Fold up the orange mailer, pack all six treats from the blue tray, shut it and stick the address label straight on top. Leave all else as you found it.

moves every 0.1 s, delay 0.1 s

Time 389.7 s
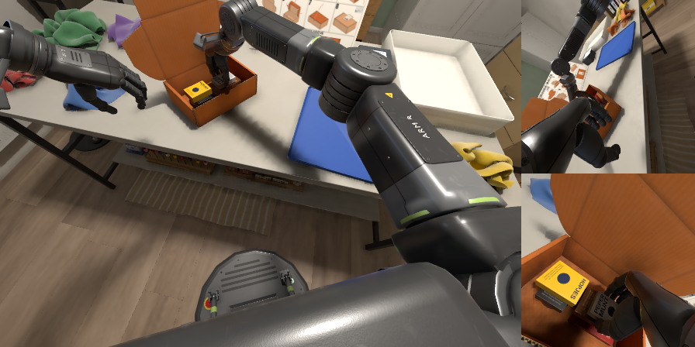C562 R469601393501600500433501574040t515517625i521572626m504573625r488572622l472568610e541551320 L425577334491597522408500461042t515482624i521425625m504425625r488425621l472423609e371554252

hold
hold
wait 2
R502499499
R503499498
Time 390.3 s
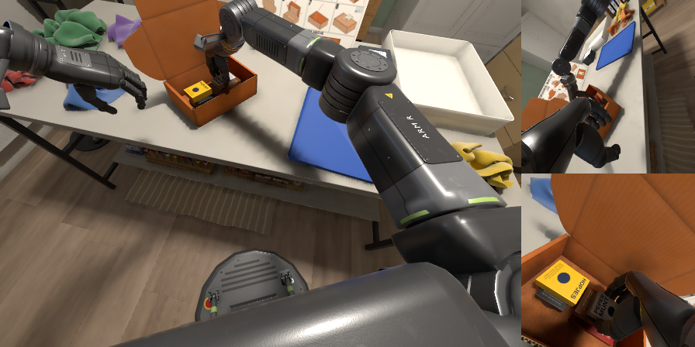C562 R469601393501600500433500574040t515517625i521572626m504573625r488572622l472568610e541552320 L425578334491597522408500461042t515482624i521425625m504425625r488425621l472423609e371554252

hold
hold
hold
Rt500509499i500494499m500498500r500499500
Rt500501500i500499500m500499500r500499500
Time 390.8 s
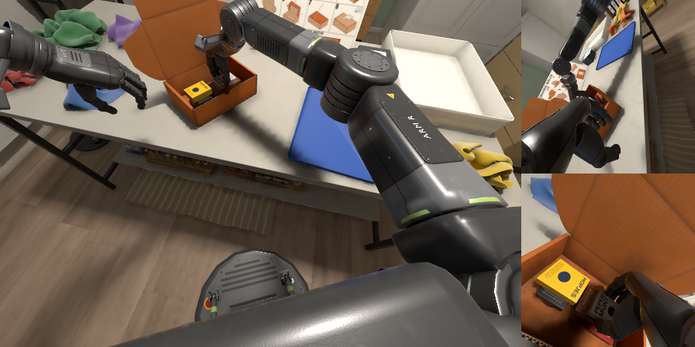C562 R469601393501600500433500574040t515517625i521572626m504573625r488572622l472568610e542552320 L425577334491597522408500461042t515482624i521425625m504425625r488425621l472423609e371554252

Rt500499500i500501500m500501500r500501500l500501500
Rt500499500i500502500m500502500r500502500l500502500
Rt500499500i500502500m500503500r500503500l500503500
Rt500498500i500503500m500503500r500503500l500504500
Rt500494500i500508500m500507500r500508500l500511500
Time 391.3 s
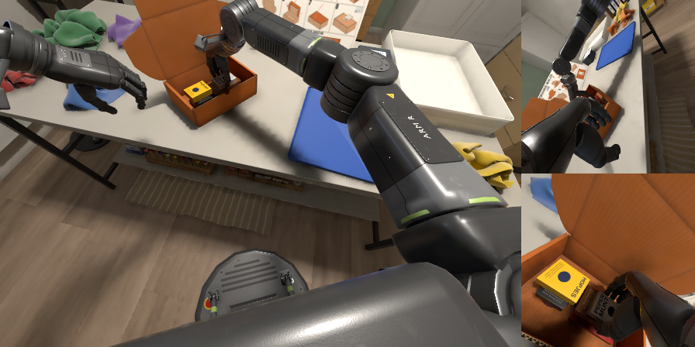C562 R469601393501600500433500574045t516515625i521575626m504575625r488575622l472571610e542552320 L425577334491597522408500461042t515482624i521425625m504425625r488425621l472423609e371554252

Rt500496500l501511500
Rt500498500l501509499
Rl500505499
hold
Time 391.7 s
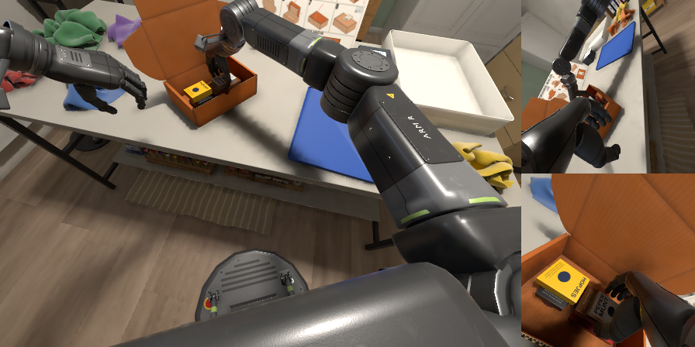C562 R469601393501600500433500574056t515511625i521582626m504582625r488582622l473583609e542552320 L425577334491597522408500461042t515482624i521425625m504425625r488425621l472423609e372554252

hold
R502493499
R502481498e501489500
R507469494501501501500t500501500e513482502
R515461486e530479502
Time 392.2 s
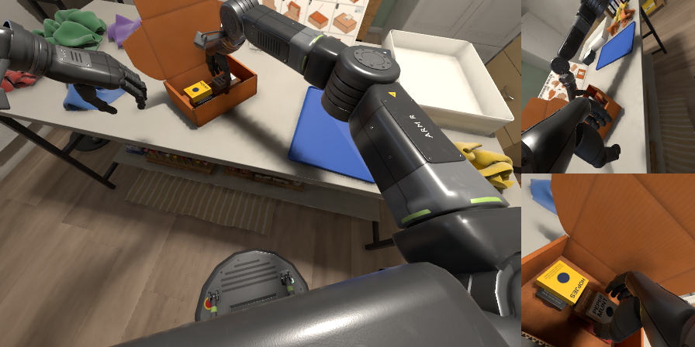C562 R469598393501600500433500574056t515511625i521582626m504582625r488582622l472585609e542550320 L425578334491597522408500461042t515482624i521425625m504425625r488425621l472423609e371554252

R525460480503504502500e547480501
R533463478507509505500
R537466478510512506500
R537467478511513507500
